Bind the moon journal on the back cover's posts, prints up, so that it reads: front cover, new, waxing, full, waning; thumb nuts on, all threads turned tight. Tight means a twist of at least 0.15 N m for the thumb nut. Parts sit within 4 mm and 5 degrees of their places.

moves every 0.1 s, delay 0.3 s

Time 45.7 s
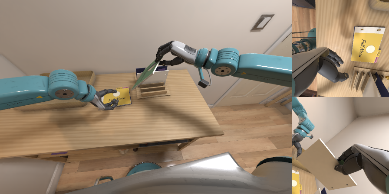C552 R518557342432562539440422520000t516539624i522553625m504553625e627540284 L465597325554544572510412546034t515477625i521429625m504429625e386540264 E489552

R500502498501496505500 L502496500501505499500
R500502498501496505500 L501495500502504500500
R500503498501494506500 L502494499502505500500
R500505497502490512500 L505488498504511499500
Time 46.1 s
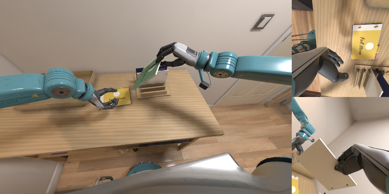C552 R518557341426557535444418515000t516539624i522553625m504553625e626537284 L465594325559542569512411543034t515477625i521429625m504429625e385538263 E489552

R500508495502486519500e488507517 L507481499506517499500
R501511494501484521500 L508478499508520499500
R501510494501485521500 L509477498508521498500
R500510494500486521500 L509477498507521498500
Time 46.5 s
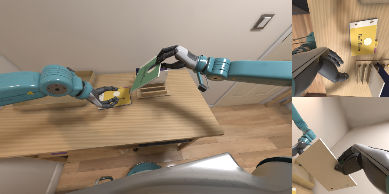C552 R518559339415545527455411507000t516539624i522554625m504553626e625538286 L467590324567538563517409537034t515477625i521429625m504429625e384538262 E489552

R499509495499487520500 L509477498507521498500
R499508496498488518500 L510478499508521498500
R498507496498490515500 L509479499508519499500
R498506497498492513500 L506487499505512499500
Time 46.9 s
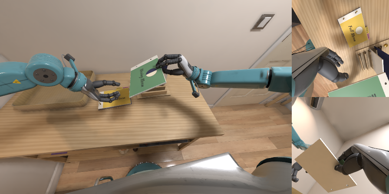C552 R518562336402516507484401500000t516539624i522554625m504554626e617544295 L472579323585530544524405521034t515477625i521429625m504429625e383536261 E489552

R499505497498494511500 L502495499
R499502498499496506500
hold
hold
